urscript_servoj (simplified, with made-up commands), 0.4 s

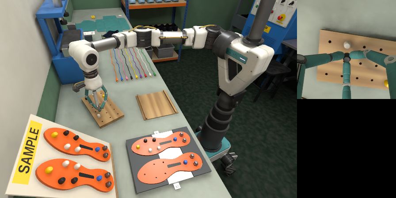R joints 96 28 -81 50 -97 97 -58, 728 -193 913, 0 0 -100, -18 -98 0, 12, tips 0 -11 199, 11 7 199, -11 7 199. Torso joints 276. Base. Camera 777 452 1529, -34 -66 -67, -90 44 2
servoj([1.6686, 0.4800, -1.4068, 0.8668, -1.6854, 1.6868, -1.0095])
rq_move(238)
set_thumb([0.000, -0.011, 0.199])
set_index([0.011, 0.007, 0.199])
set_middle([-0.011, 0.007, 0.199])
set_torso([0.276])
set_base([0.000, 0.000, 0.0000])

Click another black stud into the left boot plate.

servoj([1.6569, 0.4103, -1.3979, 1.1172, -1.6617, 1.7133, -0.6896])
rq_move(255)
set_thumb([0.000, -0.006, 0.198])
set_index([0.004, 0.002, 0.197])
set_middle([-0.005, 0.003, 0.197])
set_base([0.000, 0.000, -0.0001])
